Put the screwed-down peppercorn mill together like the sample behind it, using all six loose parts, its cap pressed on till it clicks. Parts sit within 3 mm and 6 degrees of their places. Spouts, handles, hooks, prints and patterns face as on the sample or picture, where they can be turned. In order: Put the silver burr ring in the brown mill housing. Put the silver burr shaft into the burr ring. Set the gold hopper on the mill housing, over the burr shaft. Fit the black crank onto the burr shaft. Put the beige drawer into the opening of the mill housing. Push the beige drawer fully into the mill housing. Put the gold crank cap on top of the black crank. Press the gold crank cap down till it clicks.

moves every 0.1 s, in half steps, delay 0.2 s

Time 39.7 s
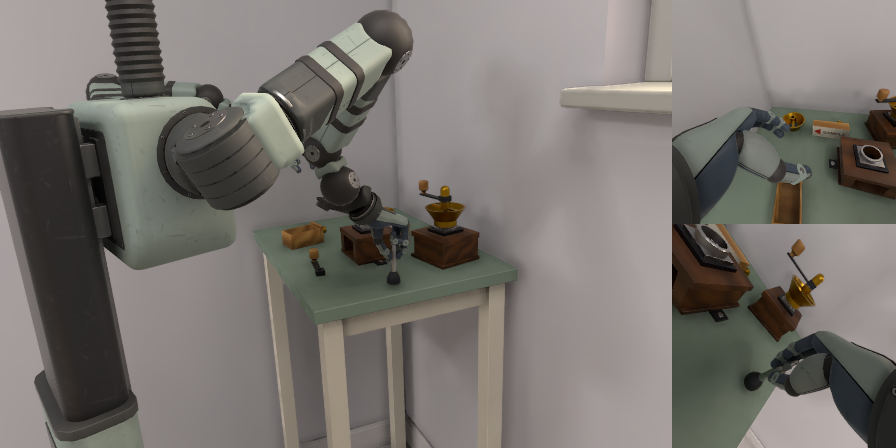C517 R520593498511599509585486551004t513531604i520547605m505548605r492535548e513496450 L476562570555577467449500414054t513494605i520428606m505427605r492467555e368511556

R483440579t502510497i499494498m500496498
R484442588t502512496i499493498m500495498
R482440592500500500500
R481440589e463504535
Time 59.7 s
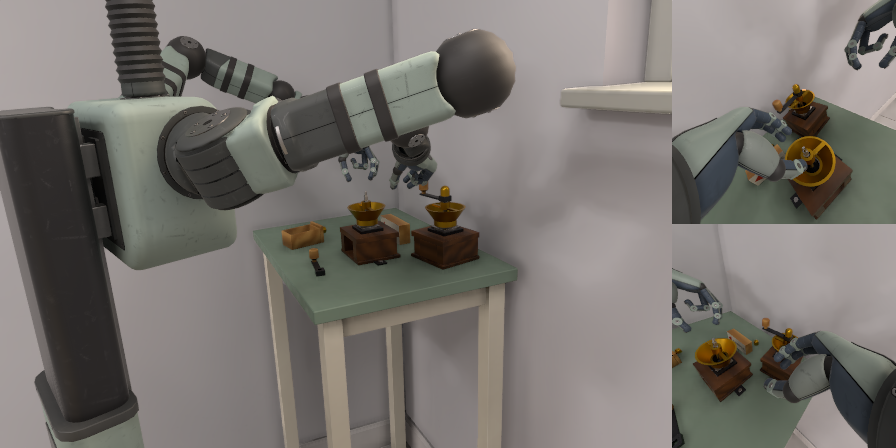C517 R527561502463576553582500558025t513521604i520558605m505558605r492534555e533509395 L506566548512588454402502480038t512486604i519435605m505435605r492466555e412494555

L469516503502462501500
L468516501502462501500
L467516502501460503500
L467516502501460503500
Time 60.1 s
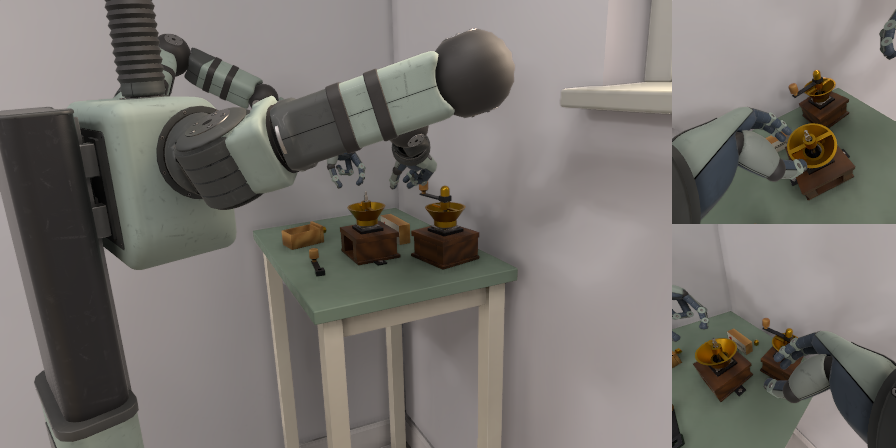C517 R527561502463577552582500558025t513521604i520558605m505558605r492534555e533509395 L500570549524589460412502453038t512486604i519435605m505435605r492466555e405492555

L467516502500462500500
L470516501500462500500
L471516498502462501500e510494495
L472516494501462503500
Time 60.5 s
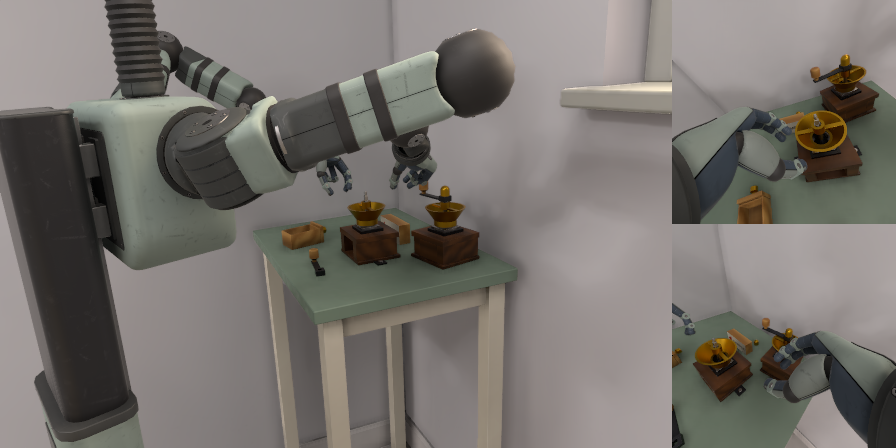C517 R527561502463577552582500558025t513521604i520558605m505558605r492534555e533509395 L494573550533589468429502429038t512486604i519435605m505435605r492466555e402491555

L471516491501460503500
L473516487501460503500
L474516484500462500500
L476518480500460500500
